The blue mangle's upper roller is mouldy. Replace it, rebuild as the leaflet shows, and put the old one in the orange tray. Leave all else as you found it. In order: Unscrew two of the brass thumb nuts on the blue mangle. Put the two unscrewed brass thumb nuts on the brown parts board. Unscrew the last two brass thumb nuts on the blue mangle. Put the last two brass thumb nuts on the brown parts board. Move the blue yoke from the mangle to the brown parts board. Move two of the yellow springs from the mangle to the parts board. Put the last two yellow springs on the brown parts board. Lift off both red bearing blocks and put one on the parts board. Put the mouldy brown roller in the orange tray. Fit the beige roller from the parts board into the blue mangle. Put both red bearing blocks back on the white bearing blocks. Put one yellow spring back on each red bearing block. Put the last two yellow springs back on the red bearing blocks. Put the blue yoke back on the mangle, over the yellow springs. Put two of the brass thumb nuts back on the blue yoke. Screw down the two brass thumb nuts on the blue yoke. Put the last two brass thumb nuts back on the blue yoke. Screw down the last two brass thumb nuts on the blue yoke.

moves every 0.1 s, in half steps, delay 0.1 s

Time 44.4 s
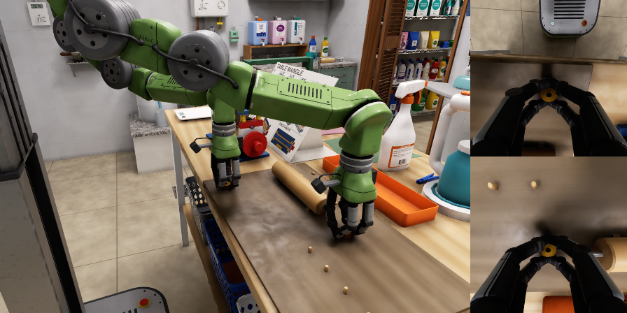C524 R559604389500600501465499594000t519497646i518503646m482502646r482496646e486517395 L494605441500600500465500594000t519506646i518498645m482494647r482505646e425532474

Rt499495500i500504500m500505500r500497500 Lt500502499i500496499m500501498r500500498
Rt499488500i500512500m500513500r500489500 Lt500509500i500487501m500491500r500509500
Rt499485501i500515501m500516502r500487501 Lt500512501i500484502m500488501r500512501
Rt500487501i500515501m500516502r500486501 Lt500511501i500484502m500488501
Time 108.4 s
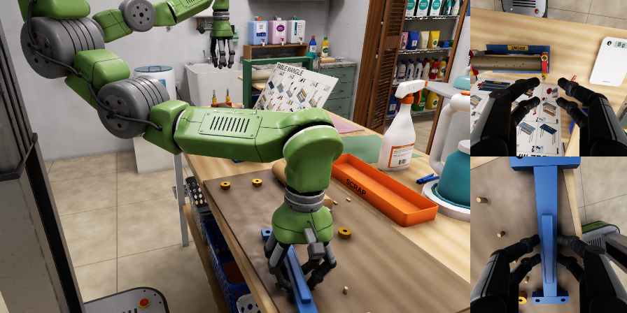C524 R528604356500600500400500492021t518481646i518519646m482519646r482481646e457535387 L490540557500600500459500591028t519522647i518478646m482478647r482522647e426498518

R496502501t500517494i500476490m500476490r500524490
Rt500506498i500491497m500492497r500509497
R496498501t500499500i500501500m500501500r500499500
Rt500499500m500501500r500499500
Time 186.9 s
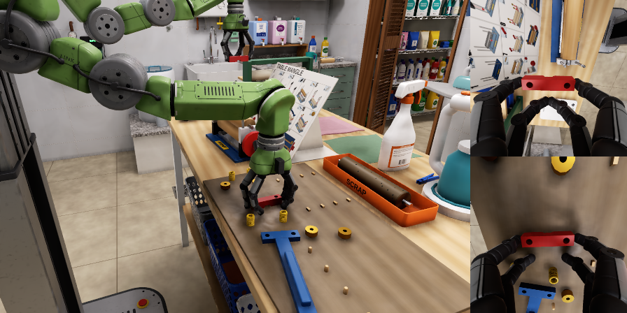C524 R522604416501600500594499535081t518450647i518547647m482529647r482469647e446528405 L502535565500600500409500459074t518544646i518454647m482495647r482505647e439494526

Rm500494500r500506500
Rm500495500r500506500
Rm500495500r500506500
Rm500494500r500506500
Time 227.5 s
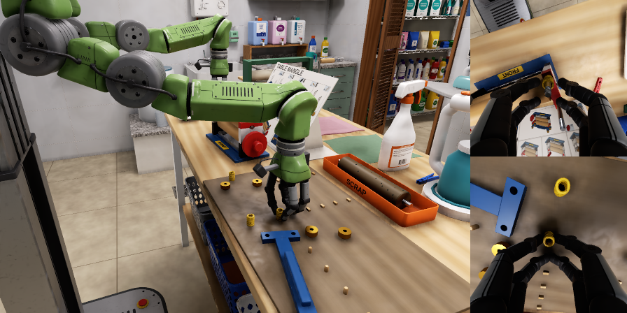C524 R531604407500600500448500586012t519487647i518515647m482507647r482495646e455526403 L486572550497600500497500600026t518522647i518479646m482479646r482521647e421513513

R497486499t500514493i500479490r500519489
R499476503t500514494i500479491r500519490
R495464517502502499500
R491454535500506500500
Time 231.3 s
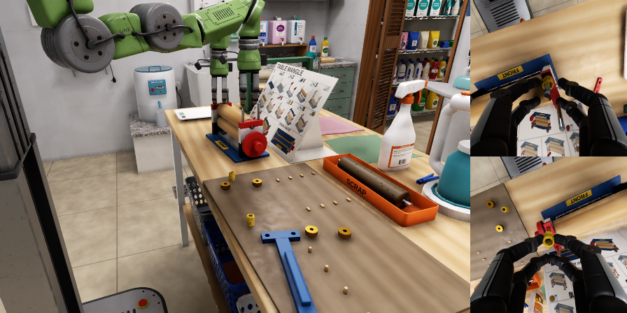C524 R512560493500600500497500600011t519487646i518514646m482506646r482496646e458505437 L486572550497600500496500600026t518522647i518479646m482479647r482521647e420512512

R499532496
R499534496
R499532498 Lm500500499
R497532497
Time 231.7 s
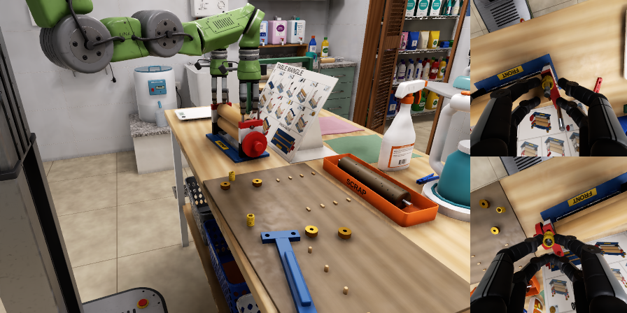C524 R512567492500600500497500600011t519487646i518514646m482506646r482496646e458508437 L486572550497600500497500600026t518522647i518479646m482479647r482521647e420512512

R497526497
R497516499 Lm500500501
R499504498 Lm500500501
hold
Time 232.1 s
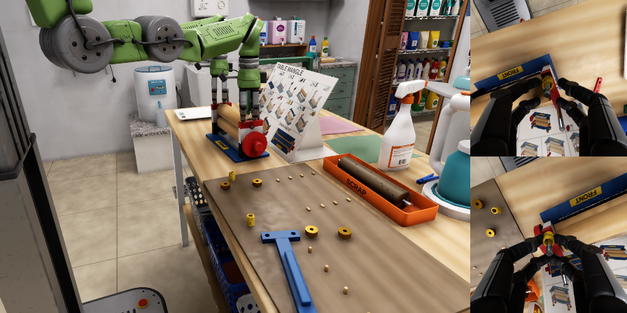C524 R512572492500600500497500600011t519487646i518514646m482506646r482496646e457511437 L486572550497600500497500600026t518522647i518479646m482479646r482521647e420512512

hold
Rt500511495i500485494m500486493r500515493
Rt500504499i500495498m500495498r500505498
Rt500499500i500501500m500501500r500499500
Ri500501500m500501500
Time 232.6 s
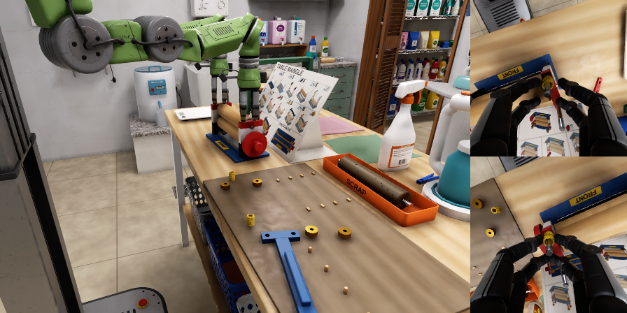C524 R512572492500600500497500600012t519487647i518515647m482507646r482495646e457511437 L486572550497600500497500600026t518522647i518479646m482479647r482521647e420512512

Rt500498500i500501500m500502500r500498500
Rt500498500i500502500m500502500r500498500
Rt500494500i500505500m500507500r500493500
Rt500493500i500508500m500511500r500486500
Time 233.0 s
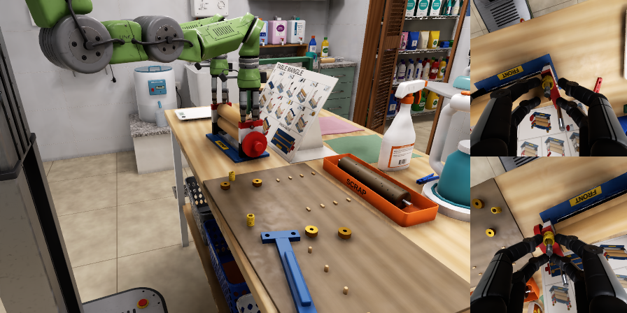C524 R512572492500600500497500600017t519484647i518517647m482510646r482493646e457511437 L486572550497600500497500600026t518522647i518479646m482479647r482521647e420512512

Rt500495500i500505500m500510500 Lm500499500
Ri500501500m500507500
hold
Rr500498500
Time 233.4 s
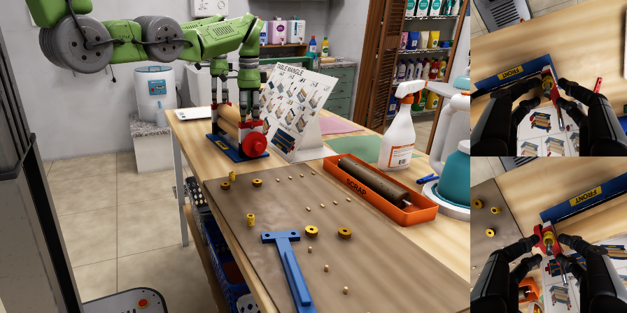C524 R512572492500600500497500600028t519478647i518522647m482520646r482480646e457511437 L486572550497600500496500600026t518522647i518479646m482479647r482521647e420512512

R497496497 L499494498
R497480497 L499478498
R499462498 L497460497
R499448498 L497448497
R497442497 L497442497m500501500
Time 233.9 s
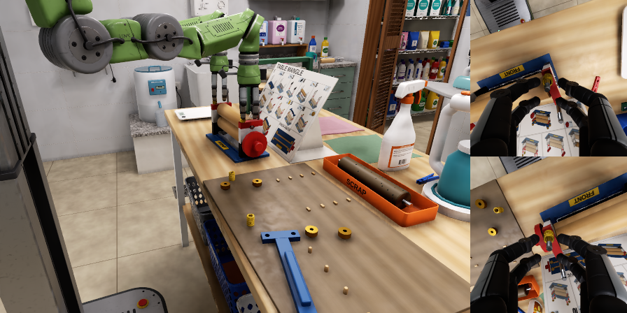C524 R512568493500600500497500600027t519478647i518522647m482521646r482479646e457509437 L486568550497600500497500600026t518522647i518479646m482478647r482521647e420510512

R497438497 L499438498
R498440494m500501500r500499500 L501440496i500499500m500499500r500501500
R500456477 L502454476m500499500
R500470453 L506470451
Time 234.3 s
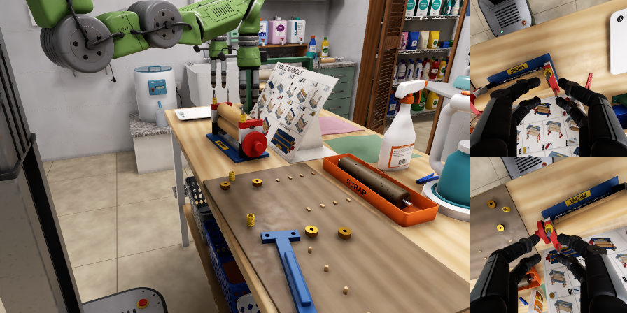C524 R512556492500600500496500600027t519478647i518522647m482521646r482479647e457503437 L486555550498600500496500600026t518522647i518479646m482479647r482521647e421504513

R499488424 L511486422
R502498402 L514496400
R500504392 L514504389499500498500
R500506392e487504470 L516506388e504544465
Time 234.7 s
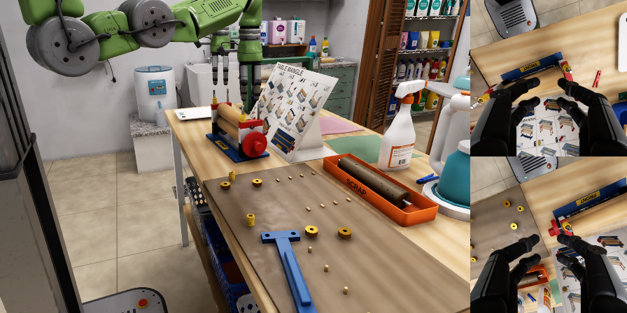C524 R512552478501600501496499600027t519478647i518522647m482522646r482478647e454503428 L489552536497600500496500600027t518522647i518478646m482478647r482522647e420504507

R500508392 L517504392
R501508394 L517506397
R501508394 L516506395
R501506394 L515506393
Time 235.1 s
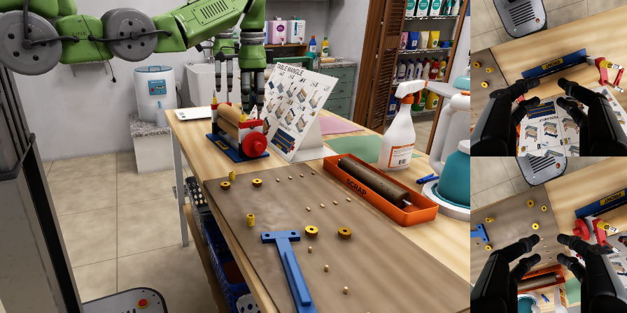C524 R513553455500600501496499600027t519478647i518522647m482522646r482478647e448508416 L493553512498600501496499600027t518522647i518478646m482478647r482522647e421510499

R501508394 L515506393499500498500e510504467
R499514394 L514508395499502496500
R500530403 L514524402
R499550413 L513546411
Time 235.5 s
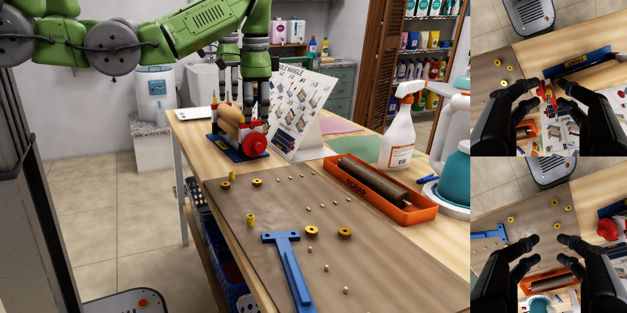C524 R513555433500600501496499600027t519478647i518522647m482522646r482478647e443513408 L497555489499600501497499600027t518522647i518478646m482478647r482522647e423512491

R499568426 L513566421
R500580434 L510578433
R500584441 L508584440
R498582441497500499500 L508584440
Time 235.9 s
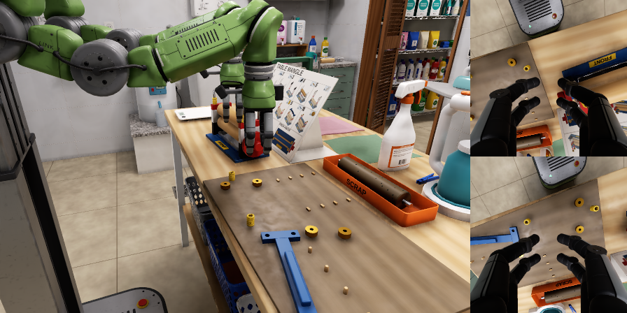C524 R514569416500600501496499600027t519478647i518522647m482522646r482478647e439522404 L500568471499600501497499600027t518522647i518478646m482478647r482522647e426520485

R497580444 L507584440499500496500
R497572448 L506576445
R499556460 L504558458
R499536473 L503538473
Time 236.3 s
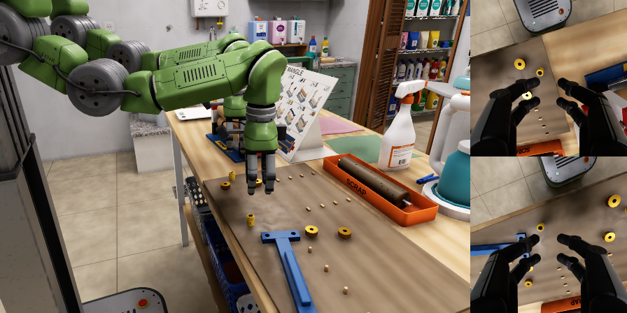C524 R514586403499600500496500600027t519478647i518522647m482522646r482478647e438530401 L502586458499600501497499600027t518522647i518478646m482478647r482522647e428527480

R498516488 L500520489
hold
R497498503
hold
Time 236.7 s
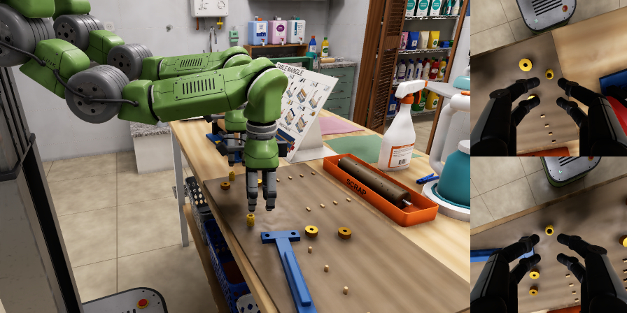C524 R514592399500600500496500600027t519478647i518522647m482522646r482478647e437532401 L503591454500600500497500600027t518522647i518478646m482478647r482522647e429528478

hold
hold
hold
R499498503
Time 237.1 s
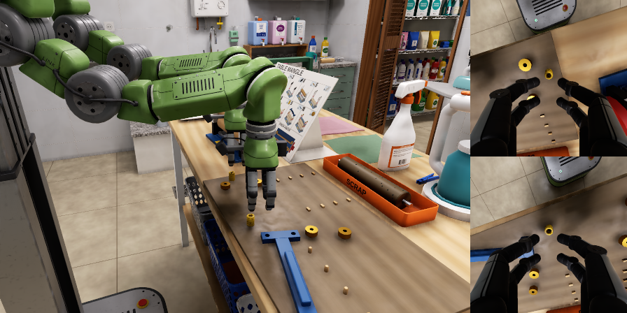C524 R514592400500600500496500600027t519478647i518522647m482522646r482478647e437532401 L503591454500600500497500600027t518522647i518478646m482478647r482522647e429528478

hold
R497498503
L498498501
hold
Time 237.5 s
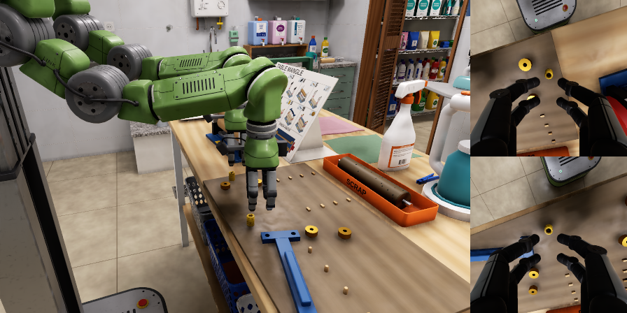C524 R514592400500600500496500600027t519478647i518522647m482522646r482478647e437532401 L503591454500600500497500600027t518522647i518478646m482478647r482522647e429528478

R496512501 L498514501500498500500
R493538505 L499540503
R491554505 L499554503
R495552504 L498554501
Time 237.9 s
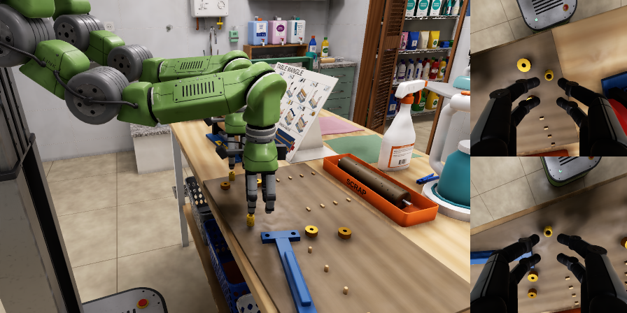C524 R514595400500600500496500600027t519478647i518522647m482522646r482478647e437534401 L503595454500600500496500600027t518522647i518478646m482478647r482522647e430529478

R498536501 L496538501
L496516501
R496500501 L496502501
hold
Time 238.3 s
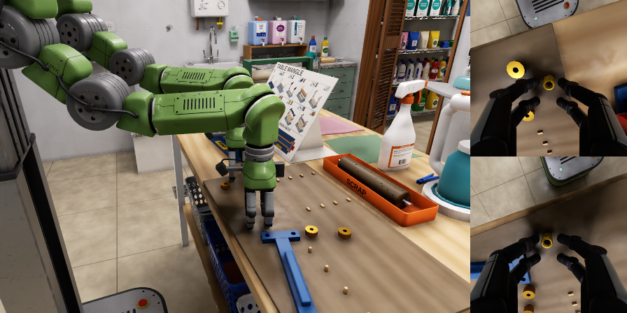C524 R514604400500600500496500600027t519478647i518522647m482522646r482478647e436536401 L503604454500600500496500600027t518522647i518478646m482478647r482522647e430531478

Rt500506500i500495500m500496500r500505500 Lt500494500i500504500m500505500r500495500
hold
Rt500506500i500495500m500496500r500505500 Li500504500m500505500r500495500
Rt500506500i500495500m500496500r500505500 Lt500494500i500504500m500505500r500495500
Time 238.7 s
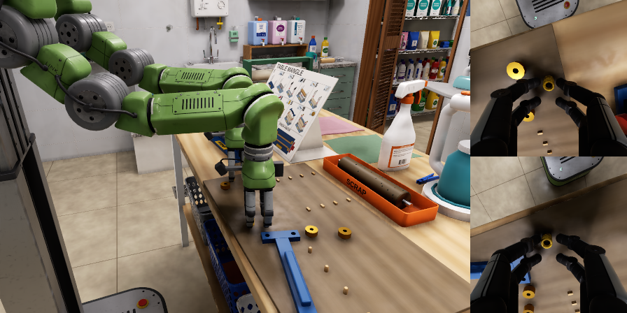C524 R513604401500600500496500600020t519483647i518519647m482519646r482481647e436536401 L503604454500600500496500600021t518517647i518480646m482481647r482519647e430531478

Rt500506500i500495500m500496500r500505500 Lt500495500i500504500m500505500r500495500
Rt500503500i500494500m500496500r500505500 Lt500494500i500504500m500505500r500495500
Rt500500499i500499499m500496500r500505500 Lt500500499i500499500m500505500r500495500
Rm500496500r500505500 Lm500505500r500495500
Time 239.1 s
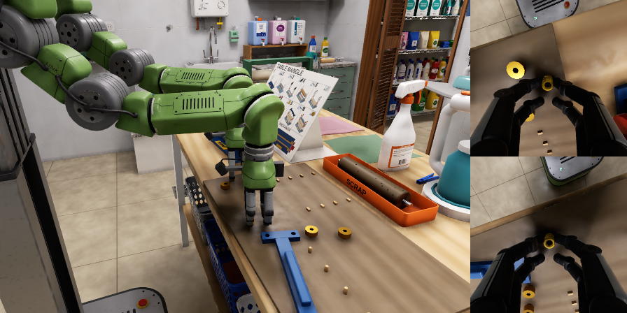C524 R513604401500600500496500600013t519487648i518516648m482515646r482486647e436536401 L503604454500600500496500600014t518513647i518483647m482486647r482514647e430531478

Rm500496500r500505500 Lt500501499m500505500r500495500
Rm500496500r500505500 Li500501500m500506500r500495500
Rm500496500r500505500 Lm500506500r500495500
Rm500496500r500504500 Lt500495499i500508498m500507497r500493497
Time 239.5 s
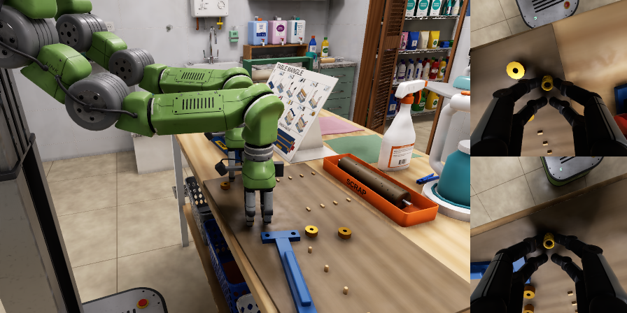C524 R513604401500600500496500600015t519485647i518516647m482511646r482492647e436536401 L503604454500600500496500600016t518514646i518482647m482492647r482508647e430531478

Rm500495500 Lt500489496i500516494m500513493r500486493
Rm500499500 Lt500485494i500521491m500519489r500480489
Rt500506498i500491497m500492496r500509496
Rt500511495i500484493m500486492r500516491
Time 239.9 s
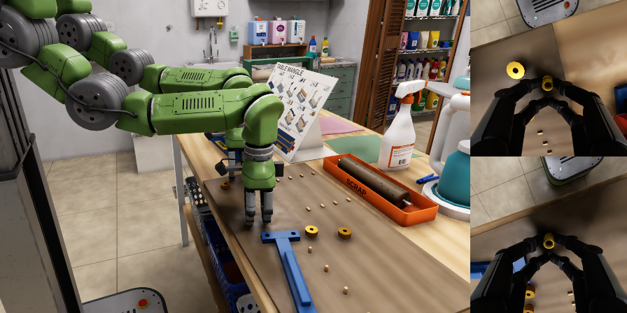C524 R513604401500600500497500600015t519485647i518516647m482508647r482494647e436536401 L503604454500600500496500600011t518512646i518484646m482495646r482506646e430531478

Rt500514493i500480491m500481489r500520488 Li500520492
Rt500514494m500482491r500519489
R498492501m500482491r500519490 L498492501
R498482501i500481492 L498482501
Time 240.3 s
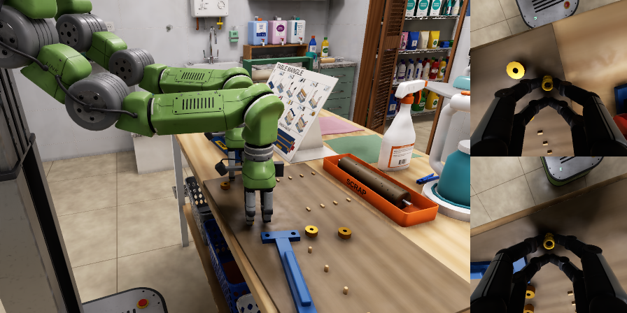C524 R513604401500600500496500600011t519487646i518515646m482507646r482496646e436536401 L503604454500600500496500600011t518511646i518484646m482495646r482505646e430531478

R498466505 L498466505
R498446511 L496446512
R500428523 L496428525
R502416542 L496416544
